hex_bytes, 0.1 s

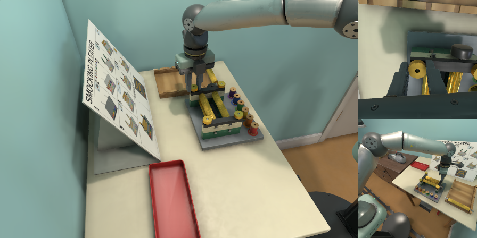R 43 512 661, 0 100 0, 93 0 36, 25. Camera 612, -1 71 71, 100 1 0

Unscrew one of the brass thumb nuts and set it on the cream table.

800800800803801523FFB
